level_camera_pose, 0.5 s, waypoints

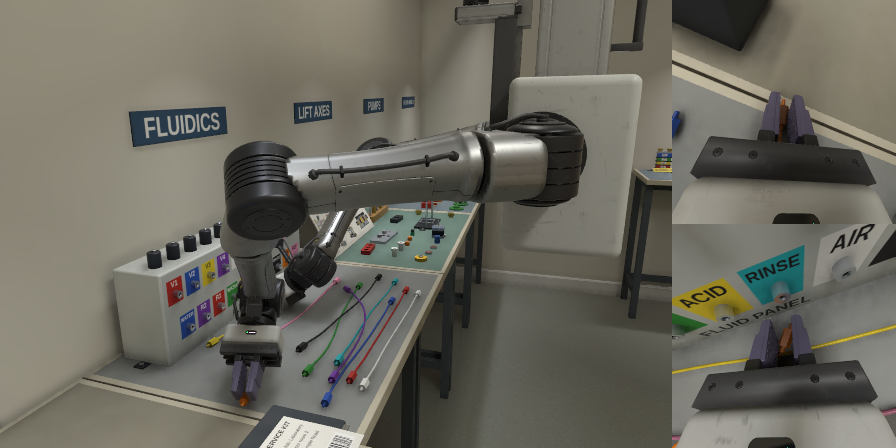R -175 472 1138, -69 58 43, 53 0 85, 20. L -157 456 714, -9 58 -81, -99 0 10, 13. Base. Camera 494, -1 25 97, 100 2 0
R456618534431558543553500585020 L461614428491558419401500510013 B500500500

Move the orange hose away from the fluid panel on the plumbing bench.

R457617534431557544554500584000 L461613428491558419401500510000
